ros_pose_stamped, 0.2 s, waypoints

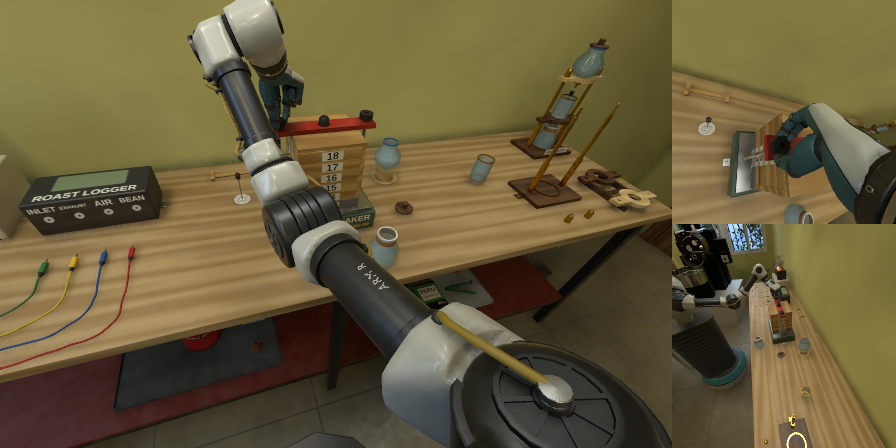R 649 -404 297, 0 1 -100, 61 -79 0, 22, tips 12 27 124, 23 64 125, 4 63 125, -10 42 56, -22 42 51. Base. Head -42 40. Camera 100 -59 602, 51 -51 -69, -67 -74 6
pose: {position: {x: 0.6491, y: -0.4037, z: 0.2967}, orientation: {x: -0.946, y: -0.323, z: -0.002, w: 0.002}}
gripper: {position: 0.0215}
thumb: {thumb_x: 0.0115, thumb_y: 0.0273, thumb_z: 0.1237}
index: {index_x: 0.0228, index_y: 0.0643, index_z: 0.1248}
middle: {middle_x: 0.0044, middle_y: 0.0632, middle_z: 0.1247}
ring: {ring_x: -0.0097, ring_y: 0.0420, ring_z: 0.0559}
little: {little_x: -0.0219, little_y: 0.0416, little_z: 0.0508}
base: {forward: 0.0000, left: 0.0000, turn_left: 0.000}
head: {pan: -0.733, tilt: 0.698}

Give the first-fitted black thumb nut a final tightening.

pose: {position: {x: 0.6492, y: -0.4049, z: 0.2965}, orientation: {x: -0.986, y: -0.166, z: 0.002, w: 0.000}}
gripper: {position: 0.0067}
thumb: {thumb_x: 0.0201, thumb_y: 0.0623, thumb_z: 0.1077}
index: {index_x: 0.0206, index_y: 0.0466, index_z: 0.1181}
middle: {middle_x: 0.0049, middle_y: 0.0461, middle_z: 0.1167}
ring: {ring_x: -0.0107, ring_y: 0.0430, ring_z: 0.0559}
little: {little_x: -0.0216, little_y: 0.0416, little_z: 0.0507}
base: {forward: 0.0002, left: 0.0000, turn_left: 0.000}
